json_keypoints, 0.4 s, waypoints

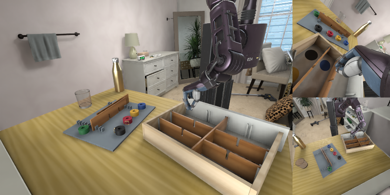R 244 -524 134, -5 -3 -100, -95 -29 6, 0, tips 13 34 104, 20 42 105, 6 41 105, -8 35 51, -18 34 46. Base. Camera 631 -861 391, -85 36 -39, 41 91 -7
{"arm": {"points": [250.1, -521.3, 254.2, 253.4, -521.5, 133.9, 234.3, -527.4, 135.0], "thumb": [12.9, 34.1, 103.7], "index": [19.8, 41.8, 104.9], "middle": [5.5, 41.2, 104.6], "ring": [-8.3, 34.6, 50.7], "little": [-17.8, 33.6, 46.0]}, "base": [0.0, 0.0, 0.000]}

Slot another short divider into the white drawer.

{"arm": {"points": [122.2, -579.9, 258.0, 135.1, -593.3, 138.3, 105.2, -606.7, 141.1], "thumb": [12.9, 27.1, 104.7], "index": [20.0, 52.2, 105.1], "middle": [5.5, 52.2, 105.7], "ring": [-8.3, 34.6, 53.7], "little": [-18.1, 33.5, 48.1]}, "base": [-0.1, -0.1, 0.000]}
